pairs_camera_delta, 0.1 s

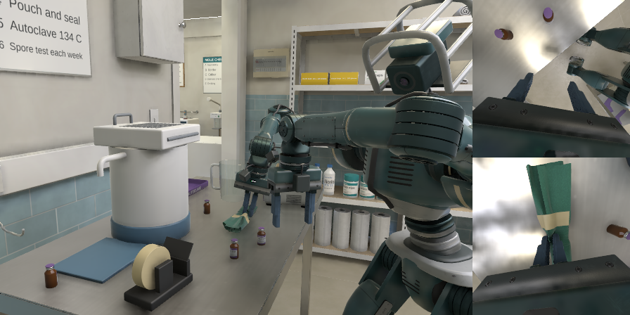R 37 169 1084, -19 96 20, -95 -23 20, 9. L 129 142 795, -1 98 18, 96 -4 28, 70. Base. Camera 379, 1 -99 -17

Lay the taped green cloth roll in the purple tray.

R: position x=-1 y=+4 z=+2 rotation rx=+0.1 ry=+0.1 rz=-0.3 grip=-1 | L: position x=-1 y=+0 z=+1 rotation rx=+0.0 ry=+0.0 rz=-0.1 | base forward=+0 left=+0 turn_left=+0.0
